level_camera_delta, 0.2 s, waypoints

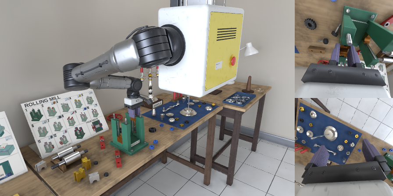R 238 305 1312, 37 93 -5, -12 0 -99, 94. L -82 456 1053, -1 100 0, -67 0 -74, 24. Base. Camera 625, -1 32 95, 100 2 0

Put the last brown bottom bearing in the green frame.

R500500500 L500518499500500500476 B500500500
